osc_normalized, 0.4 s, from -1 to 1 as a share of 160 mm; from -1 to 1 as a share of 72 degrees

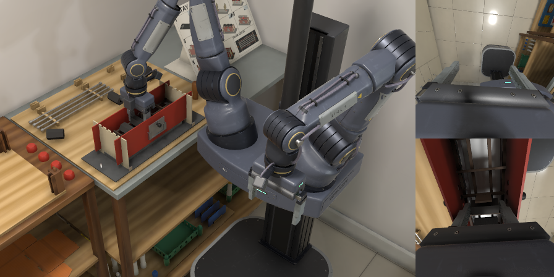R 217 -405 96, -1 0 -100, 1 100 0, 61. L 386 222 276, 0 0 -100, 0 -100 0, 110. Base. Camera 1134 625 1178, -59 -48 -64, -64 77 2

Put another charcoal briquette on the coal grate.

[-0.007, -0.008, 0.333, 0.000, 0.000, 0.000, -0.11, -0.003, 0.000, 0.001, 0.000, 0.000, 0.000, -1.00, 0.000, 0.000, 0.000]
